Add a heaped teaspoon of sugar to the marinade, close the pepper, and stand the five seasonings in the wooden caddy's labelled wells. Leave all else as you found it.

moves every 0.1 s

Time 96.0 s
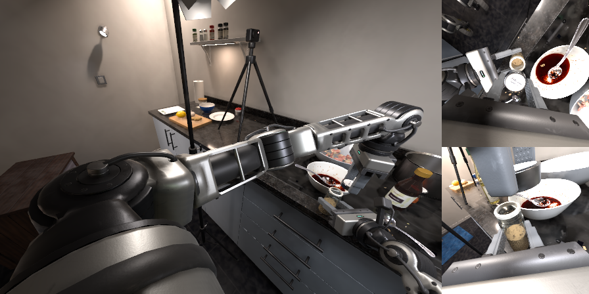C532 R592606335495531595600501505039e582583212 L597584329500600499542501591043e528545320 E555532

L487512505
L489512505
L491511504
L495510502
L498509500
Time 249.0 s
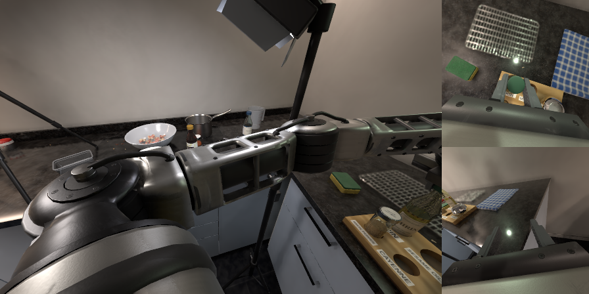C532 R619586141575531558561500421062e508579128 L637573313552585512521500402030e536534306 E555532

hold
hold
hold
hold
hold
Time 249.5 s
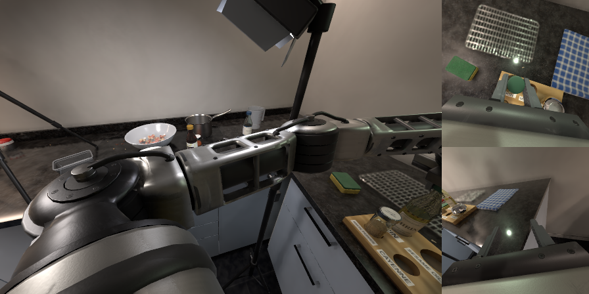C532 R619586141575531558561500421062e508579128 L637573313552585512521500402030e536534306 E555532

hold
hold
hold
L500500500500500500521
hold
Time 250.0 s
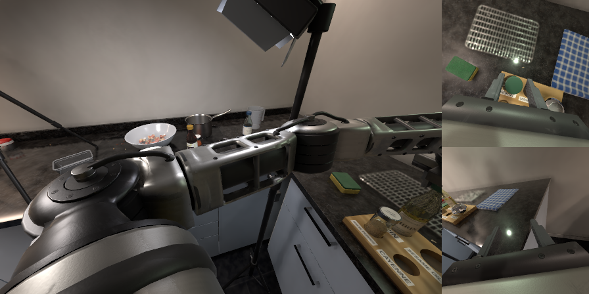C532 R619586141575531558561500421062e508579128 L637573313552585512521500402051e536534306 E555532

hold
hold
L499500500
L496495499
L492489499
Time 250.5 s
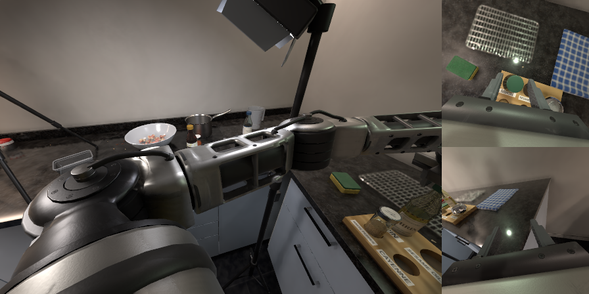C532 R619586141575531558561500421062e508579128 L636572312552585512521500402051e536534308 E555532

L486481496
L480477493500499500500
L470481487499497500500
L460489480499495500503
L454494476500494501500
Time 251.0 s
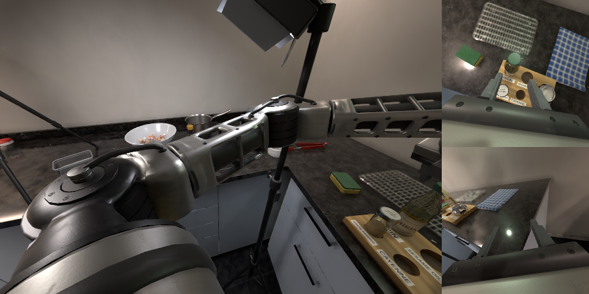C532 R619586141575531558561500421062e508579128 L620563306552584514526500404054e527530322 E555532

L453496474500494501500
L452496474499494501500
L450497477499493501500
L448497484500492501500
L446497491500491501503
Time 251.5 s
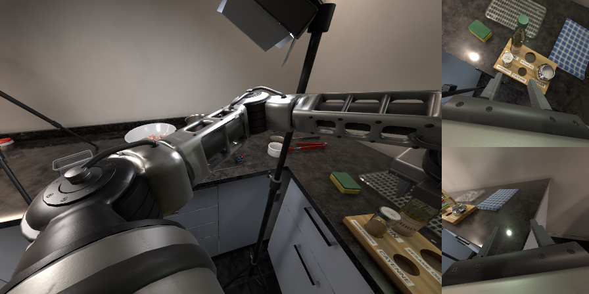C532 R619586141575531558561500421062e508579128 L593561295549585521539500408056e517528332 E555532

L446498501499489501500
L447499511499488501500
L450500522500488501500
L452501529500488501500
L455502534499487501500
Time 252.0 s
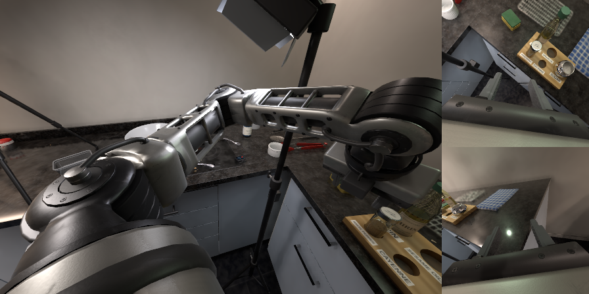C532 R619586141575531558561500421062e508579128 L566561304544585530558500418057e501528342 E555532

L457503538499487501500
L458503539499487501500
L459503539500487501500
L459502538500488501500
L459502538500488501500e446501503
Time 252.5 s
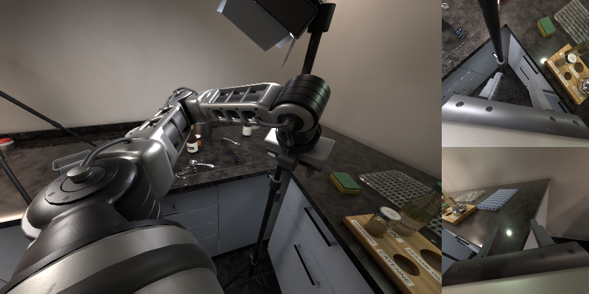C532 R619586141575531558561500421062e508579128 L543562325535585539575499434057e474531349 E555532

L458502538500488501500
L458502538500487501500
L458502538500487501500
L459502538500488500500
L459502537500488500500
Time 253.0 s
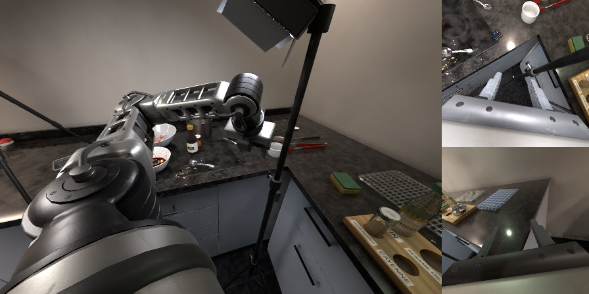C532 R619587141575531558561500421062e508579128 L521563346525586545588499453057e444533345 E555532

L458502537500487501503
L458502538500487501500
L458502538500488500500
L458502538500488500500
L458502537500488500500e474502480
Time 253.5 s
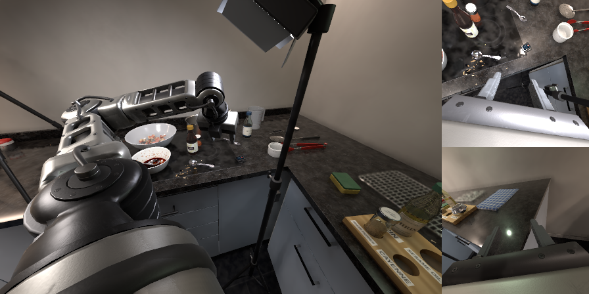C532 R619587141575531558561500421062e508579128 L498565366513586549597500475060e423534334 E555532

L459502537499488500500e479504482
L459502537500488500500
L459502538500488500500
L460503539500488500500
L463503541500490500500
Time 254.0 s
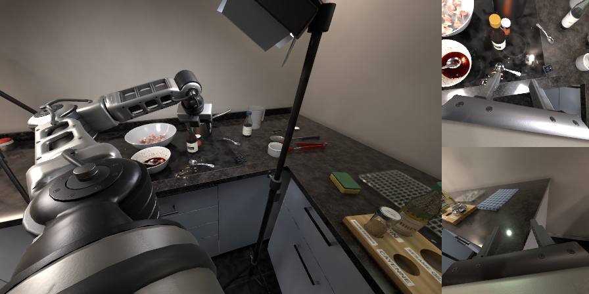C532 R619586141575531558561500421062e508579128 L476566387503587550600499496060e414534325 E555532

L467504543500492501500
L471505546500493501500e505502507
L474506548501495500500e510502510
L479506546501497500500e512501512
L484506542500498500500
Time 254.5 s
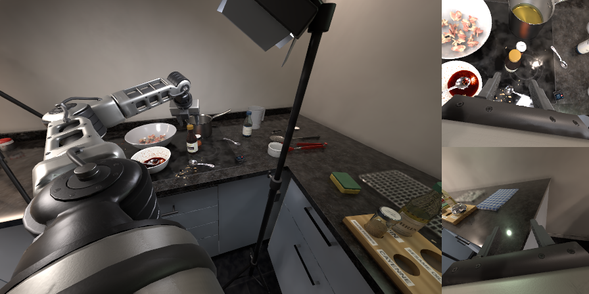C532 R619586141575531558561500421062e508579128 L462569411497587550600500506060e417534329 E555532

L490505532
L495503522
L498501512
hold
hold
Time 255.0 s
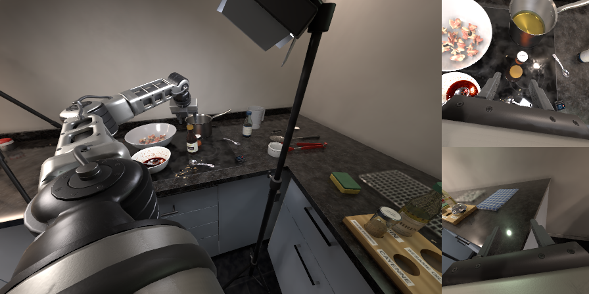C532 R619586141575531558561500421062e508579128 L459570420497587550600499507060e422534333 E555532

hold
hold
hold
hold
hold
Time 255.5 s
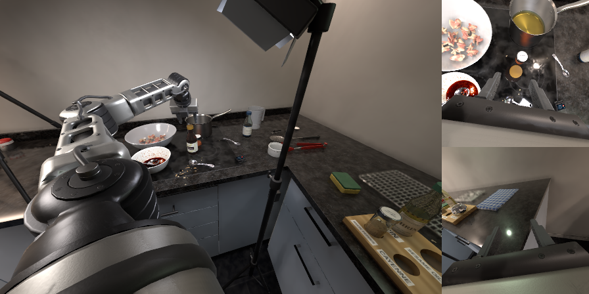C532 R619586141575531558561500421062e508579128 L459570420497587550600499507060e422534333 E555532

hold
hold
hold
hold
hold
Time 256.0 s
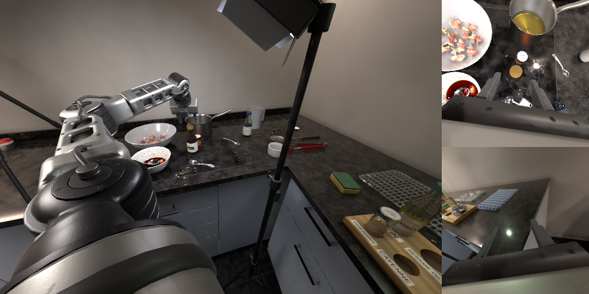C532 R619586141575531558561500421062e508579128 L459570419497587550600499507060e422534333 E555532

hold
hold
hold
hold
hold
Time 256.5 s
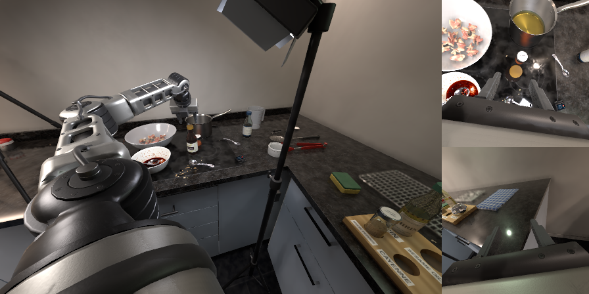C532 R619586141575531558561500421062e508579128 L459570419497587550600499507060e422534333 E555532

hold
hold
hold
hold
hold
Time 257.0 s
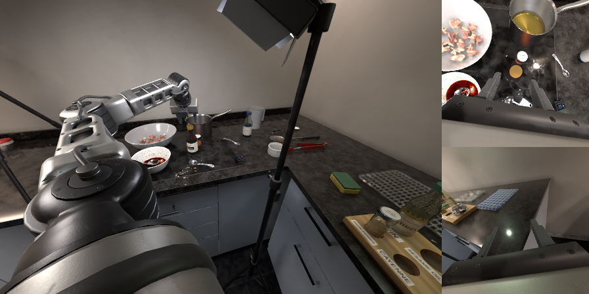C532 R619586141575531558561500421062e508579128 L459570419497587550600499507060e422534333 E555532

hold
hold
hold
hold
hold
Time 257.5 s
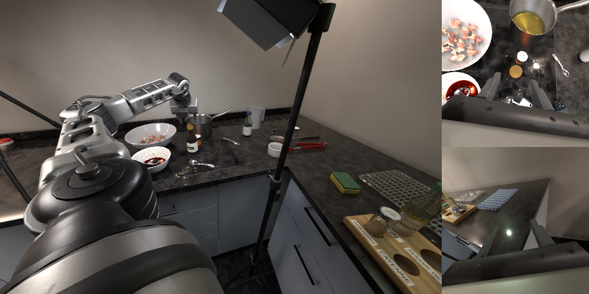C532 R619586141575531558561500421062e508579128 L459570419497587550600499507060e422534333 E555532

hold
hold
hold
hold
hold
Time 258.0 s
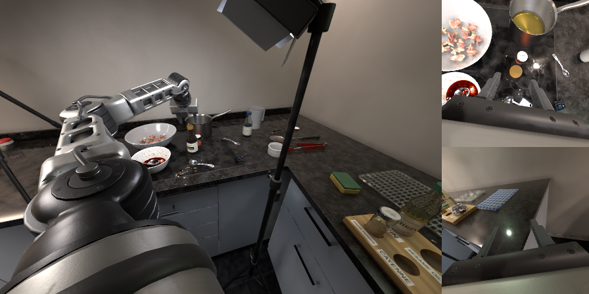C532 R619586141575531558561500421062e508579128 L459570419497587550600499507060e422534333 E555532

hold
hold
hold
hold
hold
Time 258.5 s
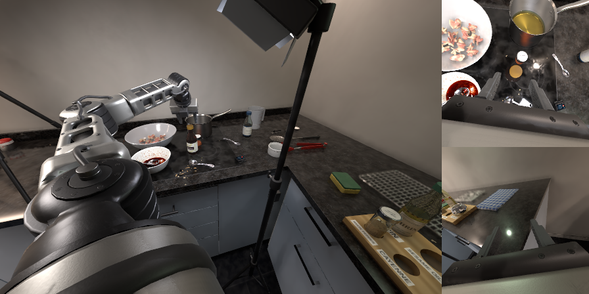C532 R619586141575531558561500421062e508579128 L459570419497587550600499507060e422534333 E555532

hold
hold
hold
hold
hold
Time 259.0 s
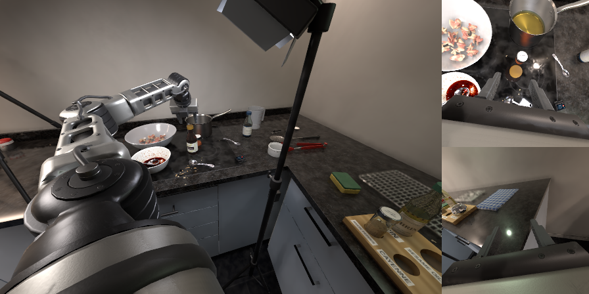C532 R619586141575531558561500421062e508579128 L459570419497587550600499507060e422534333 E555532

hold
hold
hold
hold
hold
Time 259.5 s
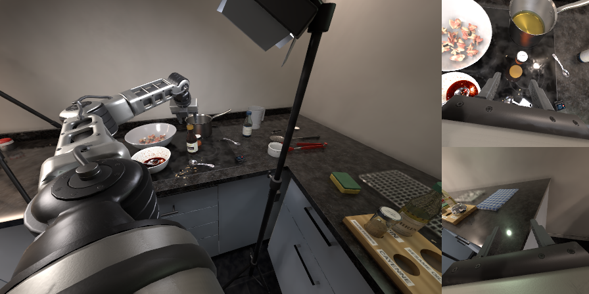C532 R619586141575531558561500421062e508579128 L459570419497587550600499507060e422534333 E555532

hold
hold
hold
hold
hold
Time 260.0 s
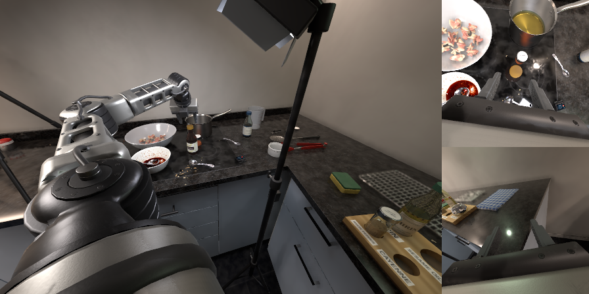C532 R619586141575531558561500421062e508579128 L459570419497587550600499507060e422534333 E555532

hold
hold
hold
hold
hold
